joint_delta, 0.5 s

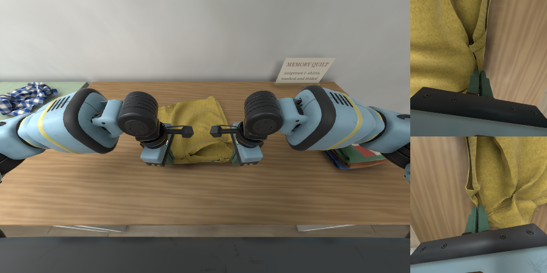R joints 112 35 -84 120 81 -89 -14, 433 -99 826, 4 8 -100, 99 14 5, 3. L joints 109 38 -81 121 80 -91 -16, 430 115 826, 4 -9 -99, -99 13 -6, 4. Torso joints 333. Base. Head 0 52. Camera 213 0 1226, 62 0 -79, 0 -100 0

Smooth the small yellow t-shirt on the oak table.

R501501501499502500499502 L508489498461537493513513 E501500
